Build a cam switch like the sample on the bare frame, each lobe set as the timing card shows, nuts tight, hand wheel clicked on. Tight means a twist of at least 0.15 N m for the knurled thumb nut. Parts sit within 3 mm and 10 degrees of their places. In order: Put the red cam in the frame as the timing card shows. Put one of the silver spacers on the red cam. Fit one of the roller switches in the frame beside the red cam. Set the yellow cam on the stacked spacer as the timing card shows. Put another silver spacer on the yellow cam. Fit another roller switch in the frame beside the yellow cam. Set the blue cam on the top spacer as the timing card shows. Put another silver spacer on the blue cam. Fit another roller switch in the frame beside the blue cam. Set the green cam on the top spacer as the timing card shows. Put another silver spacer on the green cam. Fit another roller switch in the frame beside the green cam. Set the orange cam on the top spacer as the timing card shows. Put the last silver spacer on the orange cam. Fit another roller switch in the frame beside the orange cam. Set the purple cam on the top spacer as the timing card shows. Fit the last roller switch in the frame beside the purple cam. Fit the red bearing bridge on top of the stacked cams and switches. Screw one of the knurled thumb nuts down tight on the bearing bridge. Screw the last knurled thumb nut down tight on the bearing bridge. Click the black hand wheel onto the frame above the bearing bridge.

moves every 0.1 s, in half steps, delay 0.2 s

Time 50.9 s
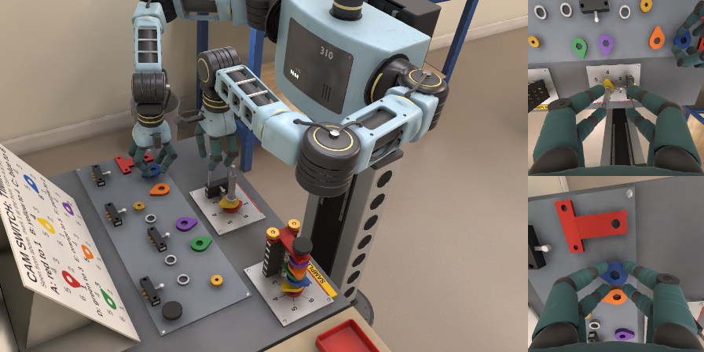C541 R452709497500600500589500546016t518483630i519515630m481515630r481486630e446637571 L488682467499600501453499589028t519522631i519478631m481478631r481522631e541630409

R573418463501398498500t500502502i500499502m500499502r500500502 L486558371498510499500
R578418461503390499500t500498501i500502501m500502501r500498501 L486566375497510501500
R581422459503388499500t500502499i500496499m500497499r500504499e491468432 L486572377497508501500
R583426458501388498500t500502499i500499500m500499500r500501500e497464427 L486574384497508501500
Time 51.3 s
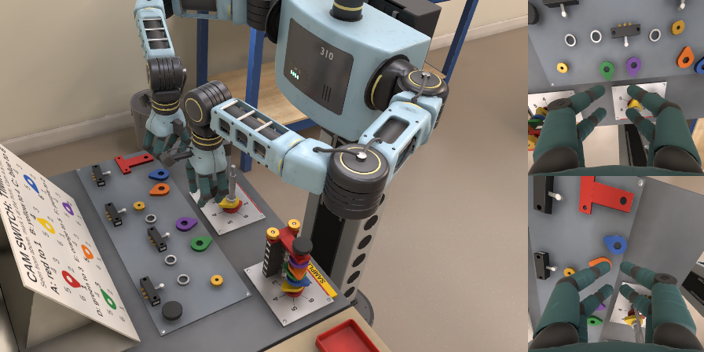C541 R463695491500600500557500582011t518486631i519513630m481513630r481488630e445633564 L485690445500600501458499591028t519522631i519478631m481478631r481522631e550634402

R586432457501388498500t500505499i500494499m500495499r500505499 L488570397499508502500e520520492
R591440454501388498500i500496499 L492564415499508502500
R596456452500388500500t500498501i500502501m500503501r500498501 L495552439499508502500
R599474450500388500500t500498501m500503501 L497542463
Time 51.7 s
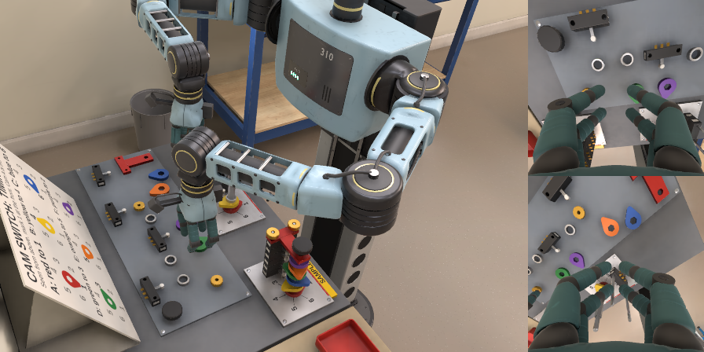C541 R478682483500600501488499599004t518489630i519509630m481510629r481491630e444626551 L483703425500600501463499593028t519522631i519478631m481478631r481522631e555637400

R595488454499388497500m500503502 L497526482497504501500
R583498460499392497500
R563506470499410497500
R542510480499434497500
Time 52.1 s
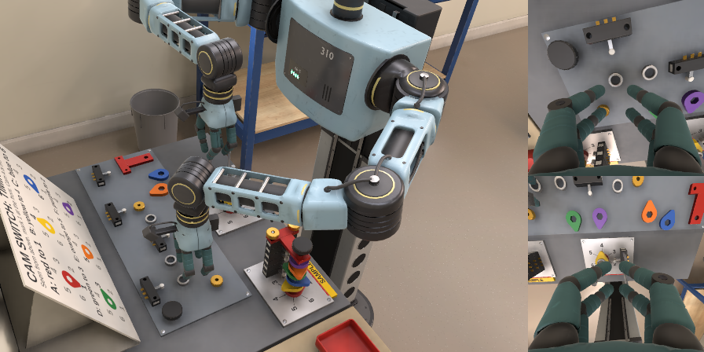C541 R492679476499600501437499577009t518487631i519512631m481513631r481488631e448625535 L482708420500600501466499594028t519522631i519478631m481478631r481522631e555639401

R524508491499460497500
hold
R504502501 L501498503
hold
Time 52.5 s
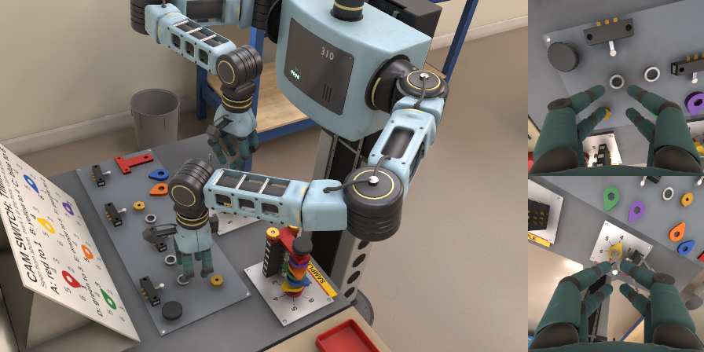C541 R499680472500600501413500549010t518487631i519513631m481513631r481488631e449626530 L482709420500600500466500594028t519522631i519478631m481478631r481522631e555639401

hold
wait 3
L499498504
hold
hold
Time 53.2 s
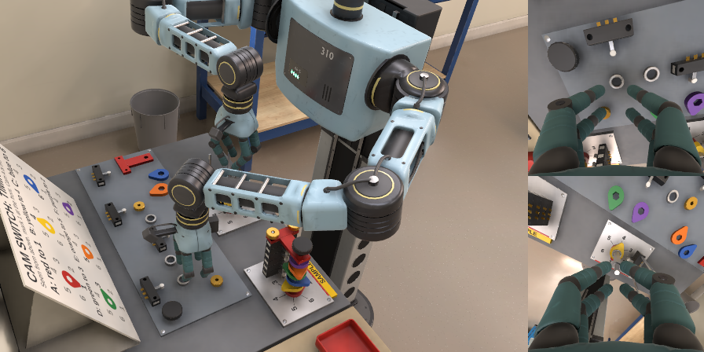C541 R499680472500600500412500548010t518487631i519513631m481513631r481488631e449626530 L482708420500600500466500594028t519522631i519478631m481478631r481522631e555639401

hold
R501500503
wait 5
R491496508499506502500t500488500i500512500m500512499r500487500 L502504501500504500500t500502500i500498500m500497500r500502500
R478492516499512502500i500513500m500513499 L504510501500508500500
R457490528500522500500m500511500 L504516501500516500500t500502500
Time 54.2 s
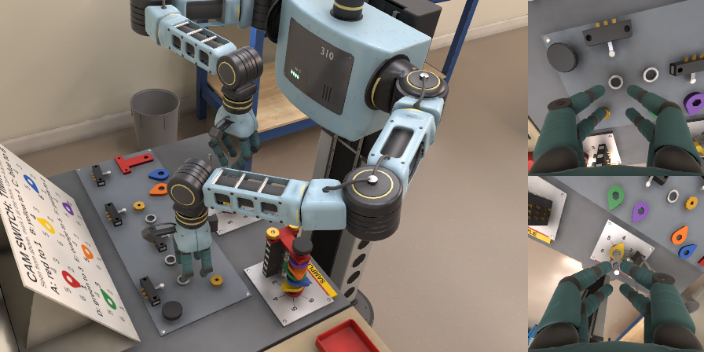C541 R499680472500600500412500548010t518487631i519513631m481513631r481487631e449626530 L482708420500600500466500594028t519522631i519478631m481478631r481522631e555639401

R438492541500530500500 L504520499500520500500
R417496553500536500500 L504522499500522500500
R402502562502540501500 L504524499500520500500
R394518566502540501500 L504524501499514502500
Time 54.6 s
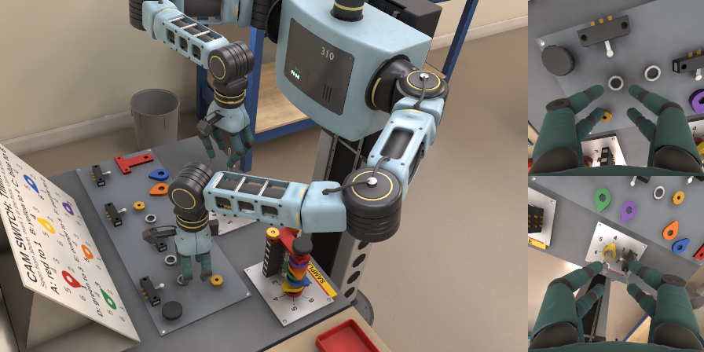C541 R490679478500600500421500561034t518475631i519525631m481525631r481475631e446626541 L482712420500600501476500597032t519524631i519476631m481475631r481524631e555641401

R393534568501540503500 L502524501499510502500
R399556564501540503500 L502522501
R407574558501540503500 L502518501
R417588553501540503500
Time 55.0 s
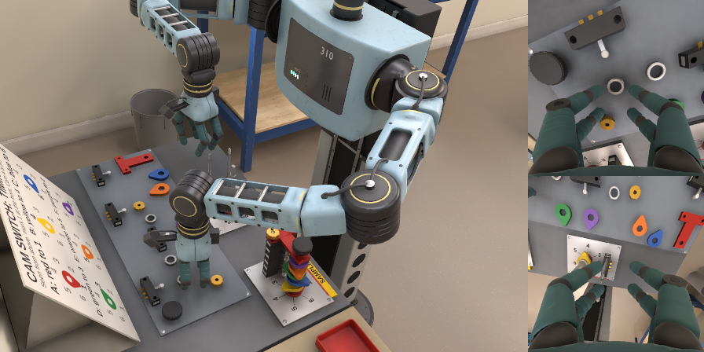C541 R474683487500600500435500576035t518475631i519526631m481525631r481475631e444629559 L483715420500600500482500598032t519524631i519476631m481475631r481524631e555642401

R428596546501540503500
R439592539499540502500
R452582530499538502500
R468564521499532502500 Lr500501500
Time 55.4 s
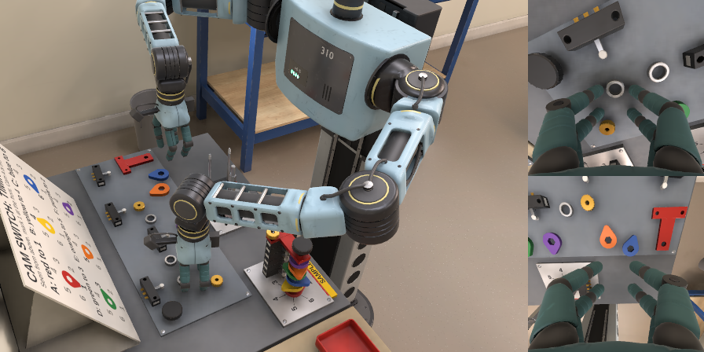C541 R459699496500600500457500590035t518475631i519526631m481525631r481475631e446635570 L483717420500600500483500599032t519524631i519476631m481475631r481524631e555643401

R481546513499524502500
R492528506
R497512501499508502500
R502504501
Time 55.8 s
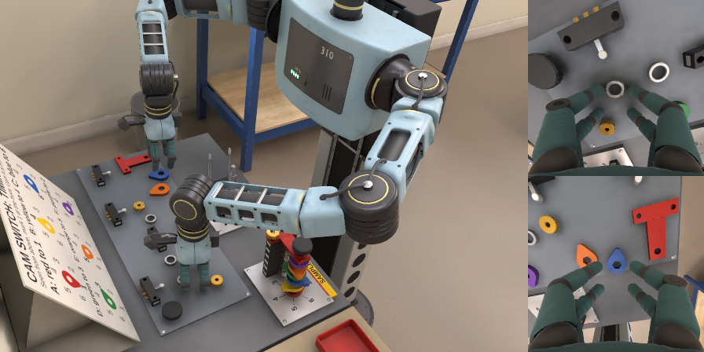C541 R454708499500600500471500596035t518475631i519526631m481525631r481475631e447638573 L483717420500600500483500599032t519524631i519476631m481475631r481524631e555643401

hold
Lm500500501
L502504501t499500500
hold
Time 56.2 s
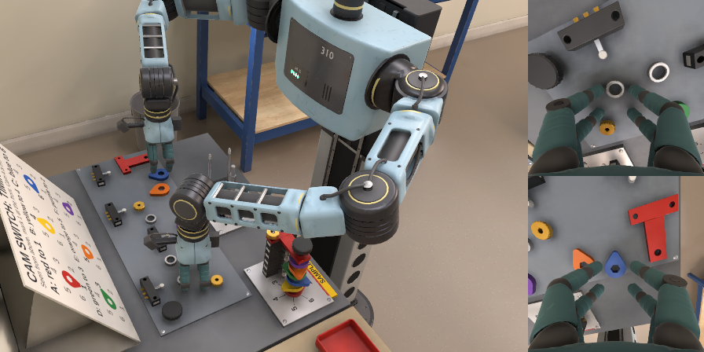C541 R454709499499600500473500596035t518475631i519526631m481525631r481475631e447638573 L483717420500600500483500599032t519524631i519476631m481475631r481524631e555643401

hold
R501498496
Lt501500500
Lm500501501
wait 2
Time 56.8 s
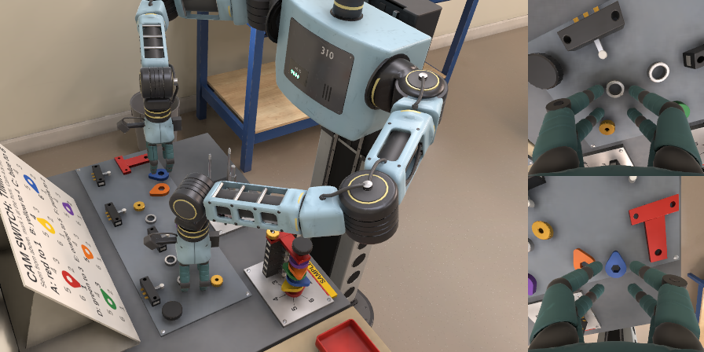C541 R454708498499600500473500596035t518475631i519526631m481525631r481475631e447638573 L483717420500600500483500599032t518524631i519476631m481475631r481525631e555643401

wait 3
R502506501
R504514501
R504522501501500498500
R504526501e499504491
R503530503
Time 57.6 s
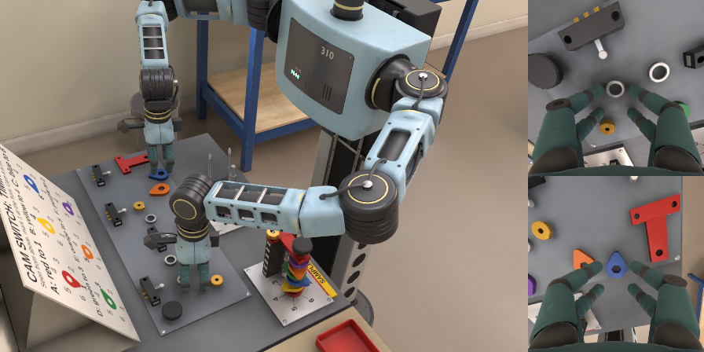C541 R455710498499600500473500596035t518475631i519526631m481525631r481475631e447639573 L483717420500600500483500599032t519524631i519476631m481476631r481525631e555643401

R503530503
R502528501
R502524501 Lm500500501
R500516500
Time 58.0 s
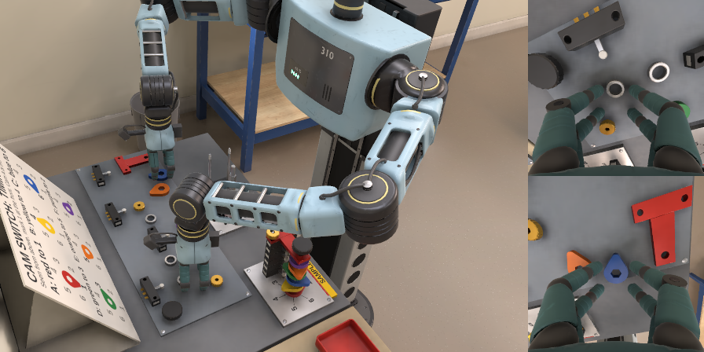C541 R455715499500600500473500596035t518475631i519526631m481525631r481475631e447640572 L483717420500600500483500599032t519524631i519476631m481476631r481525631e555643401

R502508501 Lm500500501
Lm500499500
Lm500500499
Rt500499501
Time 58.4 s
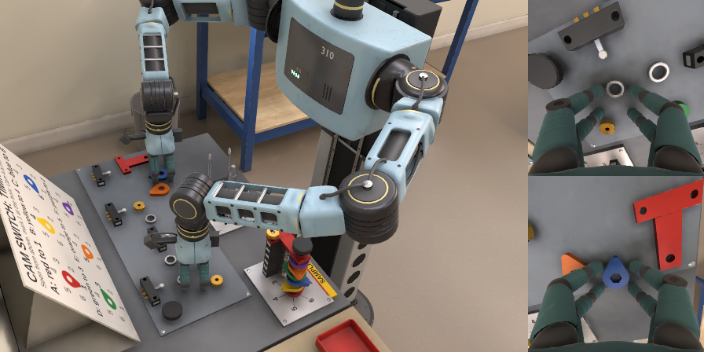C541 R455717499500600500473500596035t518475631i519526631m481525631r481475631e447641572 L483717420500600500483500599032t519524631i519476631m481475631r481525631e554643402

Rr500499501
Rt500511501i500489501m500488500r500511501
R502502501t500512500 Lm500500501
R501502503t500509500i500488500m500492500r500511500 Lt499500501i500499501
R499502502t500502499i500497499
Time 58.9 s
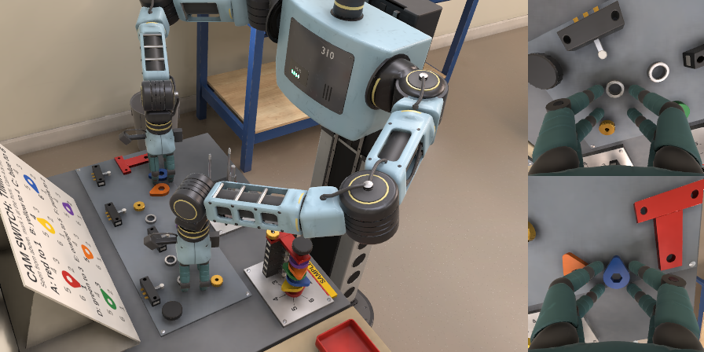C541 R455717498500600499472501596023t518481632i519520632m481519632r481481632e447640572 L483717420499600500483500599032t519524631i519476631m481475630r481525631e555643401

Rt500505498i500494498m500494498r500504498 Lm500500501
Rt500507497i500492497m500491497r500507497 Lt500501500
Rr500506497
Rt500506498m500492497
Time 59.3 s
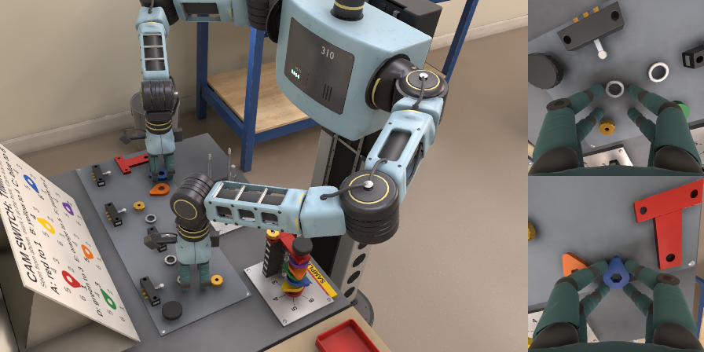C541 R455717499500600500473500596020t518483631i519519631m481518632r481484631e447640572 L483717420499600500483500599032t518524632i519476631m481475631r481525631e555643401

R502496501
R503488499
R508474496 Li500499500
R515460492
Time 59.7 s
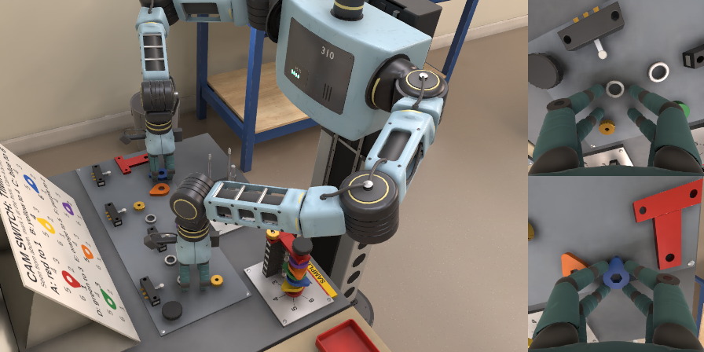C541 R455716499500600500473500596019t519483631i519519631m481517631r481484631e447640572 L483717420500600500483500599033t518525631i519476631m481475631r481525631e555643401

R526446485500488500500
R537432478502470501500 Lm500501500
R545424473500444500500
R552420469500418500500 Lt500500499
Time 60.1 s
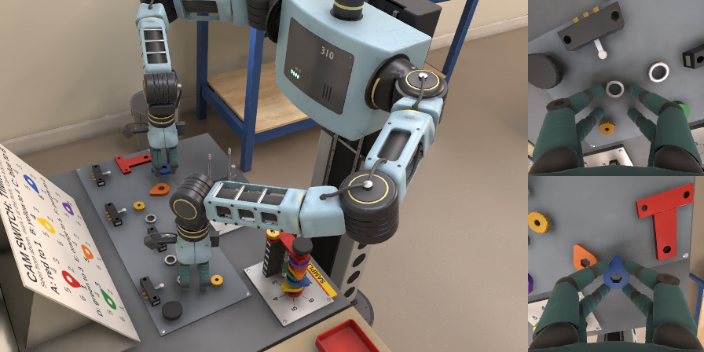C541 R458708497500600500467500594019t519483631i519519631m481517631r481484631e446638570 L483717420500600500483500599033t518525631i519476631m481475631r481525631e555643401

R558420464501398498500e490470454
R563422464503386499500e489462444 Li500499500
R565424463501382498500e493464439
R568426461500382500500 Lt500500501
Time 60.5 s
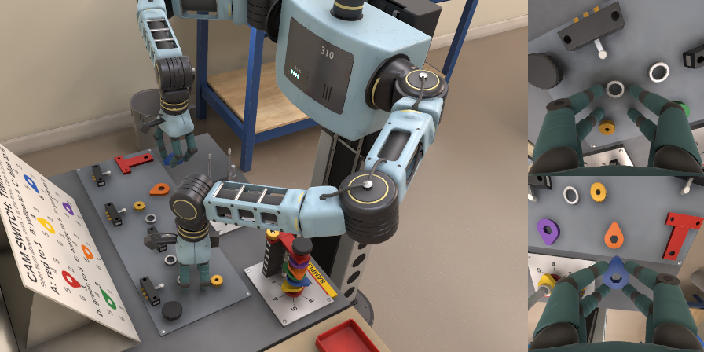C541 R469693490500600500418500558019t519483631i519519631m481517631r481484631e445633563 L483717420500600500483500599033t518525630i519476631m481476631r481525631e555643401

R570428460500382500500
R573434459500380500500
R578446456501380498500
R583462452501380498500 Lm500501501
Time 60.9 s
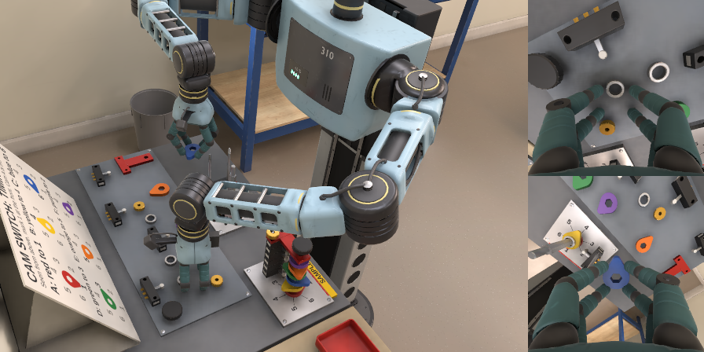C541 R480682483499600500400499493019t519483631i519519631m481517631r481484631e444628552 L483717420500600500483500599033t518525631i519475631m481476631r481525631e555643401

R584480450501382498500
R581494451501382498500
R570506460499396497500 Lm500500501
R552514471499416497500
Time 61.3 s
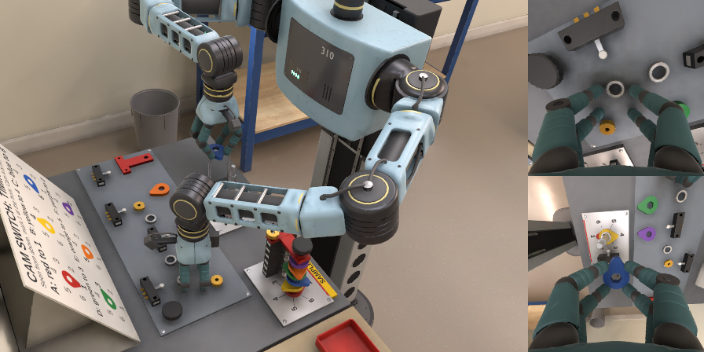C541 R492678476500600501422500438019t519483631i519519631m481517631r481484631e447626537 L483717420500600500483500599034t518525631i519475631m481476631r481525631e555643401

R533514483498444499500
hold
hold
Lt500500499
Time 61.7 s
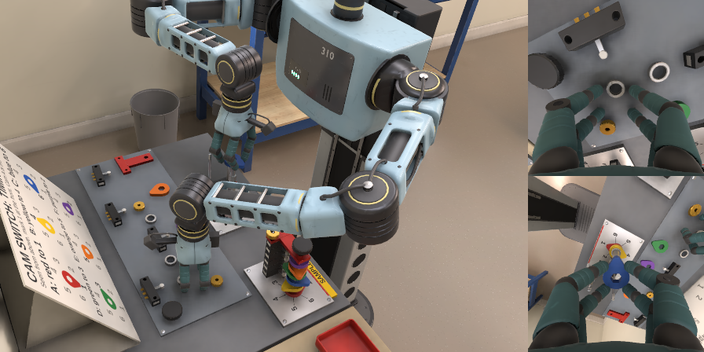C541 R499680472500600501451500413019t519483631i519519631m481517631r481484631e449628530 L483717419500600500483500599033t518525631i519475631m481476631r481525631e555643401

Lm500499500
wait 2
Li500501500
R499500502 Lt500500501
R499500504
hold
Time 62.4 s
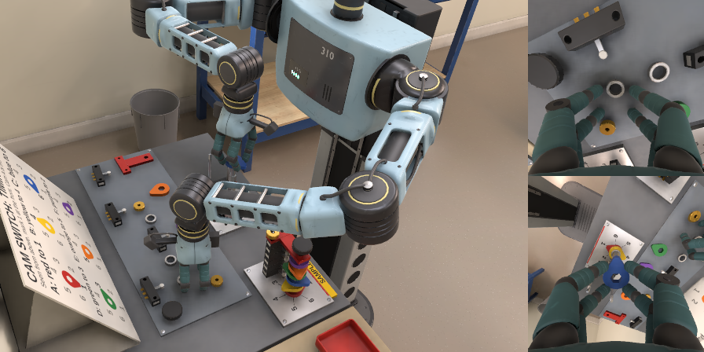C541 R499680472500600500452500412019t519483631i519519631m481517631r481484631e449628530 L483717420500600500483500599033t518525631i519475631m481476631r481525631e555643401

Rt500505499r501504499 Lm500499501r500499500
hold
R502500501 Lm500499501
hold
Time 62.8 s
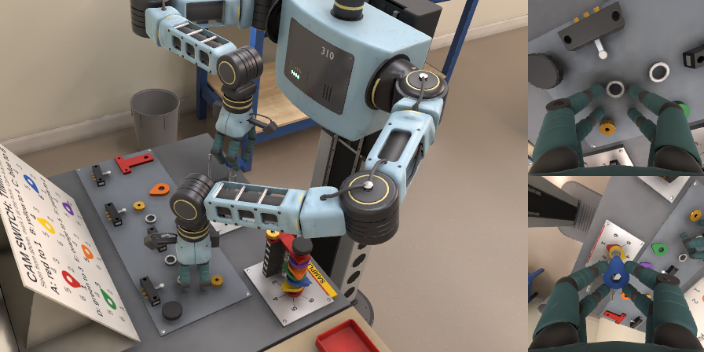C541 R499680473500600500452500412020t519483631i519518631m481516631r481483631e449628530 L483717420500600500483500599033t518524631i519476631m481476631r481524631e555643401

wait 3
Li500499500
hold
Ri501491497m501493498r501505499 Lm500498501
Lr500501500
hold
Lt500500499
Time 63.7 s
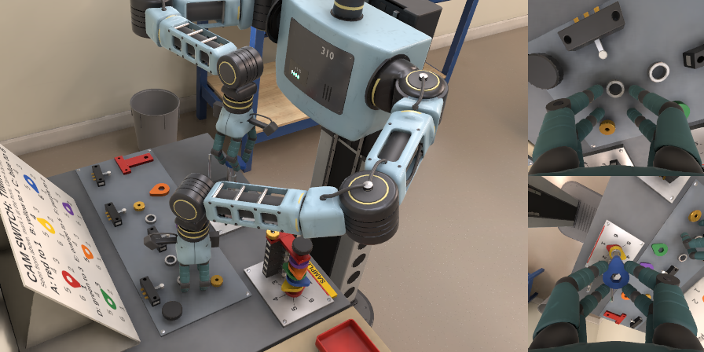C541 R499681472500600500452500412019t519482632i519518631m481516631r481483631e449628530 L483717420500600500483500599033t518524631i519475631m481476631r481524631e555643401

R499502502500496500500
R499506502501494498500
R500514500499492497500 Lt500500501
R500522500 Lt500500501
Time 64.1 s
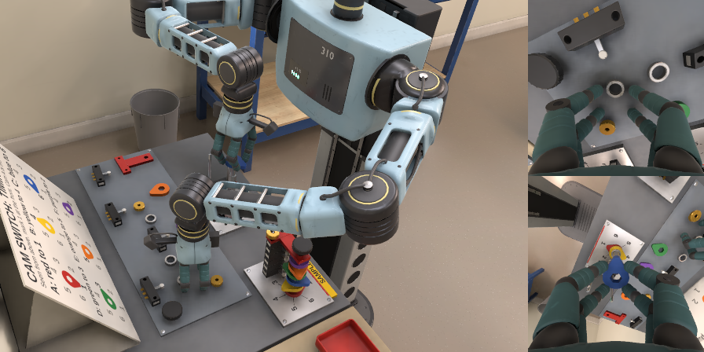C541 R499681472500600500453500412019t519482632i519518631m481516631r481483631e449628530 L483717420500600500483500599033t518524630i519475631m481476631r481525631e555643401

R502528501e499506502
R501532503
R501530503
R501524503t499506498i501492497m501494498r501505498
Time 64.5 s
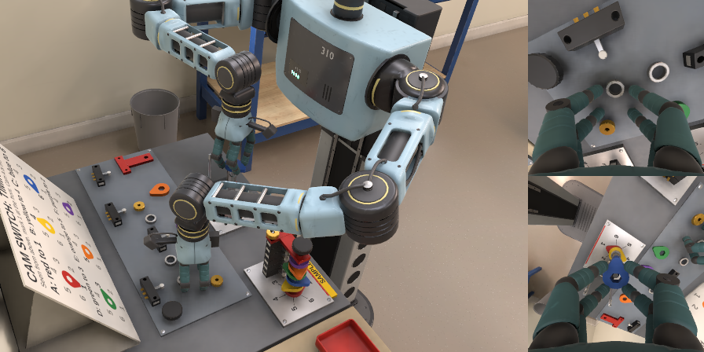C541 R499685472501600500456500410019t519482632i519518631m481516631r481483631e449630530 L483717420500600500483500599033t518524631i519475631m481476631r481525631e555643401

R500516500
R500512500
R502510501
R502510501
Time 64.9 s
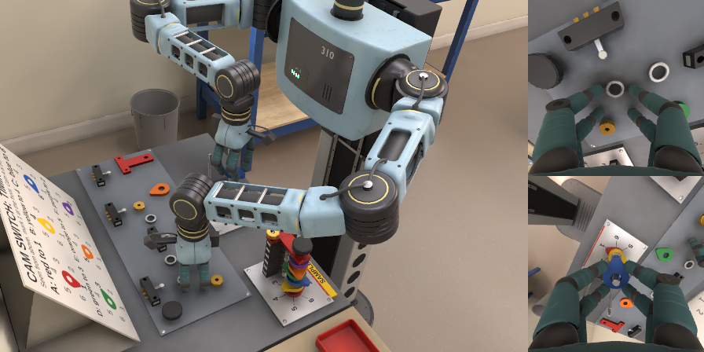C541 R499688472501600500456500410019t518482632i519518631m481516631r481483631e449631531 L483717420500600500483500599033t518524631i519475631m481476631r481525631e555643401

hold
hold
hold
hold
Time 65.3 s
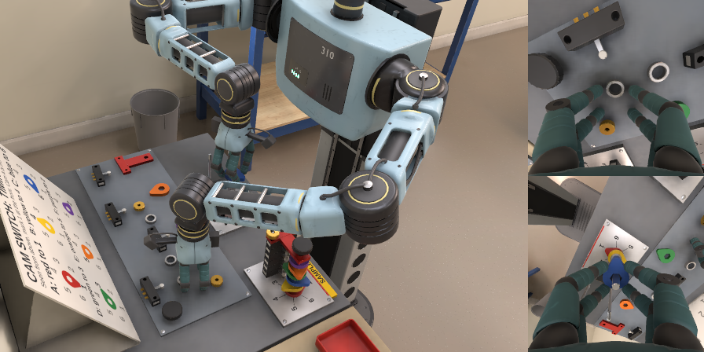C541 R499690472501600500456500410019t518482632i519518631m481516631r481483631e449632530 L483717420500600500483500599033t518524631i519475631m481476631r481525631e555643401

R499514502 Lt500501499
R499528502
R501542503
R501548503
R501550503 Lt500499501
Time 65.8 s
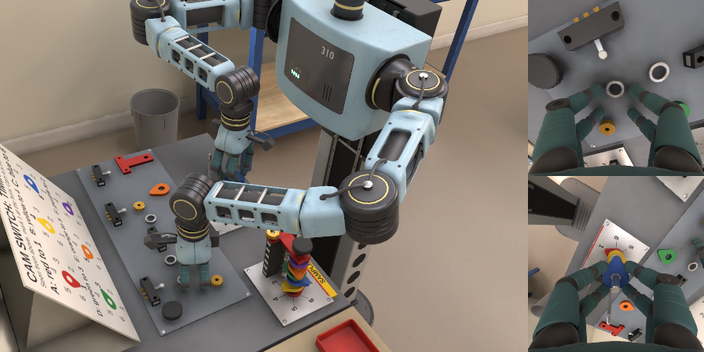C541 R499694472501600500456500410019t518482632i519518631m481516631r481483631e449633531 L483717420500600500483500599034t518525630i519475631m481476631r481525631e555643401

R500548500
R500540500
R502530501
R501518503
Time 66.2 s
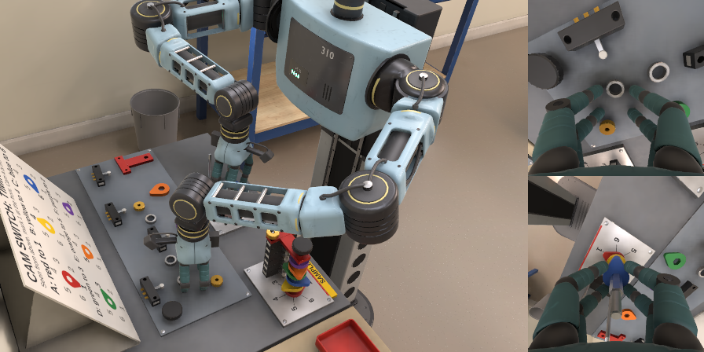C541 R499702472501600500456500410019t518482631i519518631m481516631r481483631e450637530 L483717420500600500483500599033t518524631i519475631m481476631r481525631e555643401

hold
hold
Ri501492498m501494498r501505499
hold
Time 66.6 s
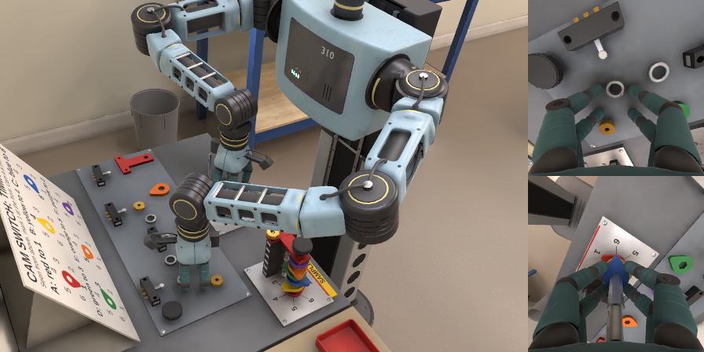C541 R499704473501600500456500410019t518482631i519518631m481516631r481483631e450638530 L483717420500600500483500599033t518524631i519475631m481476631r481525631e555643401

hold
R500498500t500503499i501496499m501497499r501502499 L502502501t500489500i500512500m500511500r500489500
R500494500t500499500i500500499m500499500r500500499
R500482500t500498500i500502500m500502500r500498500 L502502501t500497500i500503500m500504500r500497500
R501466503t500496500i500504500m500504500r500496500 Lt500499499i500502499m500503499r500499499
R501442503t500494500i500507500m500507500r500493500 L502502501m500501498
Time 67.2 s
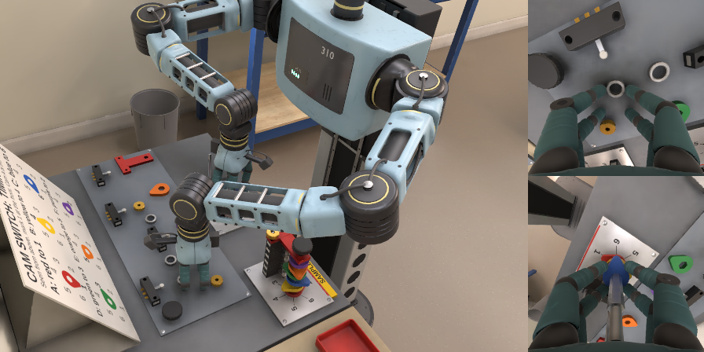C541 R499704472501600500456500410022t518481632i519519631m481517631r481483631e450638530 L483717419500600500483500599020t518518632i519481632m481482631r481517631e555642401

R502420501m500507500 Lt500496499i500505499m500503499r500497499
R502404501i500502500m500504500r500496500
R498398499t500500499
R480414498502504501500
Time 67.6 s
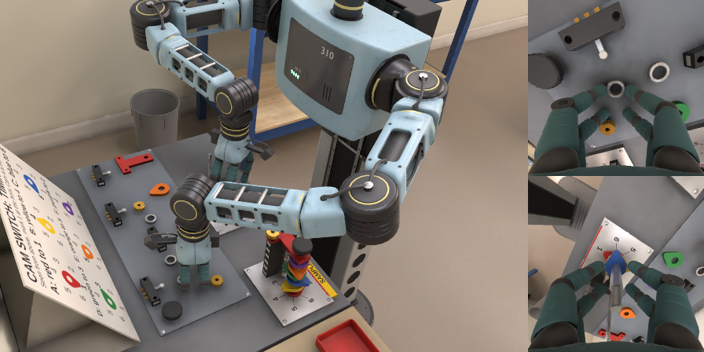C541 R499691472501600499456500410034t518475632i519525631m481524631r481476631e449632531 L483717419499600500483500599021t518518631i519481631m481485630r481516630e555643401

R458438494502508501500
R425464490502516501500
R398484485500522500500 L501500503
R378504481500526500500 L503492503
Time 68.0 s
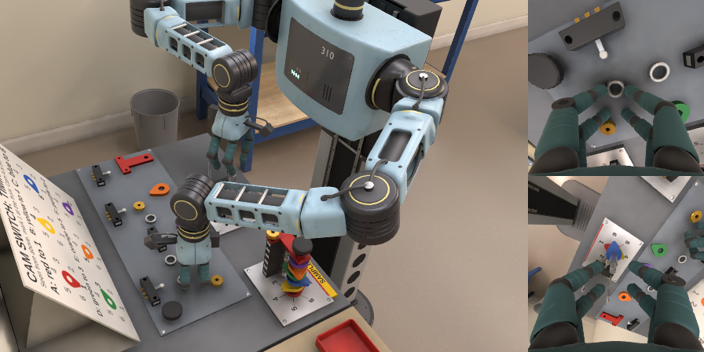C541 R495680472501600500453500412032t518476631i519524631m481524631r481476631e448627533 L483717419499600500483500599021t518518631i519481631m481486630r481515630e555643401

R370520480499528502500 L504480508
R368536479501528503500 L506464515
R370548480501528503500 L511450525500498500500
R373560481499528502500 L516436541500496500500
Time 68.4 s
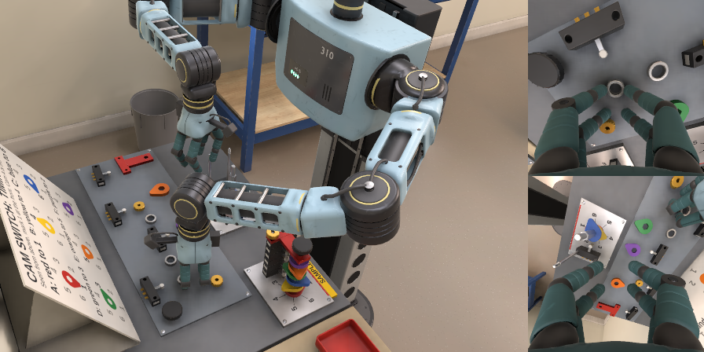C541 R475681468502600500441501419032t518476631i519524631m481524631r481476631e446629539 L483715420499600500483500598021t518517631i519481631m481486630r481515630e555641401

R375568482499528504500 L524424556501492498500
R379574483499528504500 L529414573501486498500
R384576483499528504500 L535408585501482498500
R398574485499528504500 L538406597501480498500
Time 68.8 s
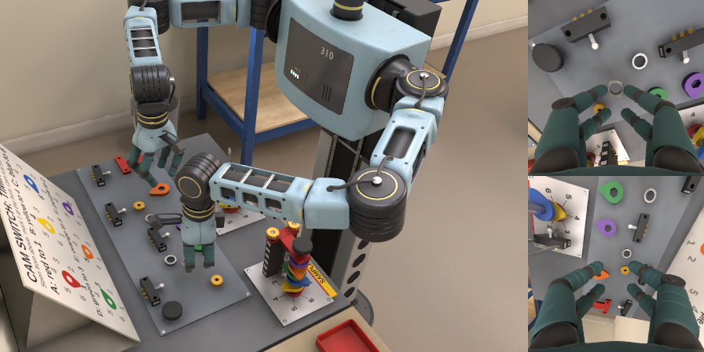C541 R454691464502600501429502430032t518476631i519524631m481524631r481476631e446633540 L485704427499600500480500598021t518517631i519481631m481486630r481515630e557637400

R415566489499528504500 L540406602501478498500
R441554493499522504500 L542412609501478498500
R463542496499516504500 L545420614501478498500
R482526498 L547440619501478498500
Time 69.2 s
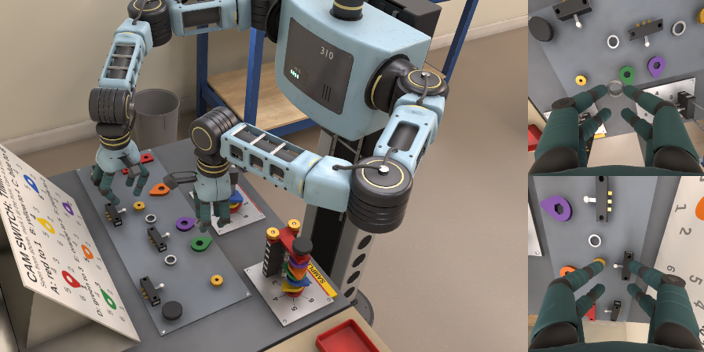C541 R437702461501600501418502442032t518476631i519524631m481524631r481476631e448638536 L491689442499600500469500595021t518517631i519481631m481486630r481515630e555631400

L550458622501478498500
R500504500499502502500 L546478614501478498500
L540492602501478498500e451488532
L531504578503482499500
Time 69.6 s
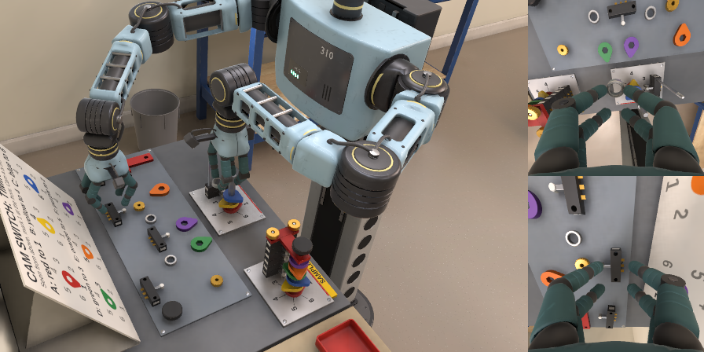C541 R433707461500600501415500447032t518476631i519524631m481524631r481476631e448639535 L499679464499600499456500590021t518517631i519481631m481486630r481515630e547628405

L522508554503486499500
L513508530
hold
hold
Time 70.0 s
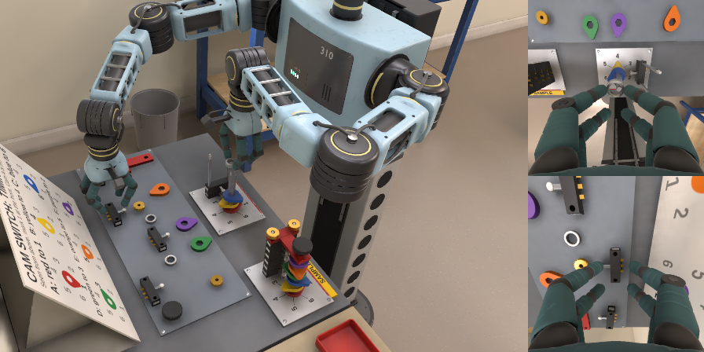C541 R433707461500600500415500447032t518476631i519524631m481524631r481476631e448639535 L503680474500600500448500585021t518517631i519481631m481486630r481515630e541627409

L504500501
hold
hold
hold
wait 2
